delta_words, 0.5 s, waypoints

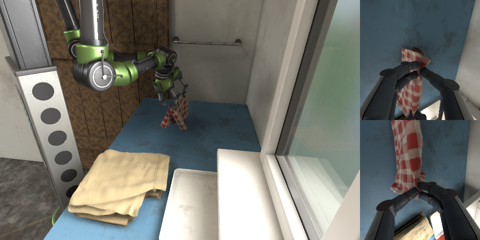R -26 444 942, 42 90 -13, 86 -44 -26, 0, tips 0 -11 143, 12 4 144, -12 3 145. L 18 443 1087, 41 90 -13, 86 -43 -27, 0, tips 0 6 145, 12 -9 146, -12 -9 146. Base. Camera 597, 1 48 88, 100 -2 0

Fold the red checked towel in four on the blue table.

R left 6 away 28 ccw 2t500511495i500492496m500491496 L left 10 away 30 ccw 2t500485492i500512495m500513494 B493490484
